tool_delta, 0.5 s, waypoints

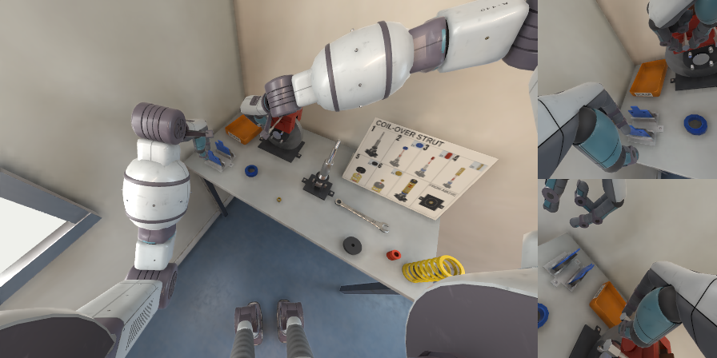R -36 467 556, 16 90 41, -83 -10 55, 0, tips 21 43 153, 24 70 155, 9 54 88. L -230 496 438, 0 100 0, 7 0 -100, 12, tips 21 -35 154, 23 -80 155, 8 -55 93. Base. Camera 717, 0 84 54, 100 0 0

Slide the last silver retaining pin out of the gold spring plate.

R506499497500500500501t502519494i503483493m500500493 L500500500t500500500i500499500m500500500 B500500500
